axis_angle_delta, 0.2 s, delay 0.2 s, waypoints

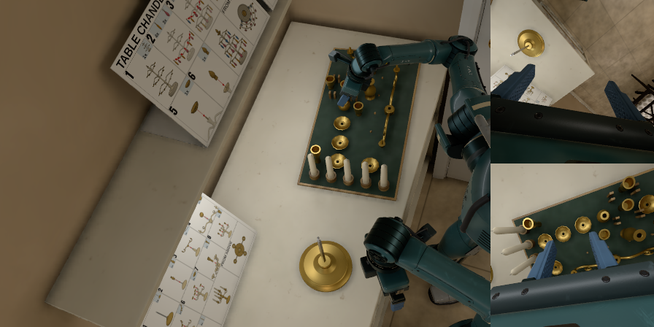R 289 -535 231, 30 -20 -93, -57 -82 0, 52. L 398 122 520, 0 0 -100, 0 100 0, 110. Base. Camera 525 443 1626, 7 -52 -85, -95 22 -21

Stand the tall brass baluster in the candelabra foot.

right position: -4.8 -4.4 -4.2; rotation: -0.08 -0.06 -1.00 30.7
left position: 0.0 0.0 0.0
base: -0.1 0.0 0.0
